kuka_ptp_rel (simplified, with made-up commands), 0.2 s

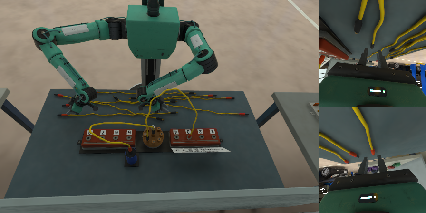R joints 107 58 -128 108 61 -98 -39, 543 -498 56, 2 -70 -71, 100 2 1, 28. L joints 103 4 -122 93 100 -103 -5, 523 89 56, -4 70 -72, -100 -5 0, 28. Torso joints 572. Base. Camera 1135 -39 945, -58 8 -81, 4 100 7

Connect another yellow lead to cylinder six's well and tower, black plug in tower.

R: PTP_REL {A1 -1.36, A2 1.67, A3 0.20, A4 -1.58, A5 -2.04, A6 1.63, A7 -1.91}
L: PTP_REL {A1 -0.35, A2 2.58, A3 -1.26, A4 2.13, A5 -1.62, A6 1.11, A7 0.16}
